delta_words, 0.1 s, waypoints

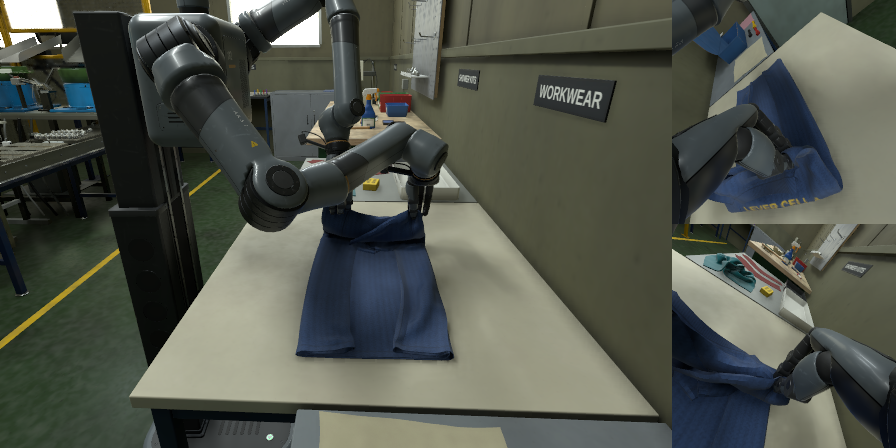R 194 349 916, 1 99 15, 24 -15 96, 0, tips 15 35 124, 23 47 124, 6 52 125, -13 47 121. L -4 349 938, 2 98 18, -10 -17 98, 1, tips 15 -35 124, 24 -50 125, 6 -54 125, -13 -48 121. Base. Camera 1268, 0 39 92, 100 1 0

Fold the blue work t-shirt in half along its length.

R up 1 away 24 ccw 1t505533486i498483492m500490495r500500500 L left 1 away 16 ccw 1 close 1t506466485i499518492m500508496r500500500 B500500472
